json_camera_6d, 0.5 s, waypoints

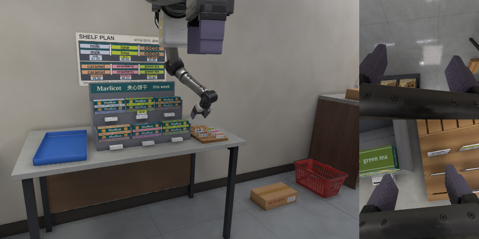R 120 -26 1543, -30 58 76, 91 -7 41, 76. L 42 -131 446, -3 97 25, -13 -25 96, 94. Base. Camera 529, 3 -97 -25
{"right": {"position": [0.120, -0.026, 1.543], "rotation": [-0.296, -0.810, 0.506, 0.908, -0.075, 0.411], "gripper": 0.076}, "left": {"position": [0.042, -0.131, 0.446], "rotation": [-0.990, 0.006, -0.137, -0.134, -0.254, 0.958], "gripper": 0.094}, "base": [0.000, 0.000, 0.000]}

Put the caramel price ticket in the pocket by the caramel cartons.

{"right": {"position": [0.254, 0.025, 1.564], "rotation": [-0.297, -0.809, 0.507, 0.909, -0.078, 0.408], "gripper": 0.076}, "left": {"position": [0.042, -0.131, 0.446], "rotation": [-0.991, 0.007, -0.137, -0.134, -0.255, 0.958], "gripper": 0.094}, "base": [0.000, 0.000, 0.000]}
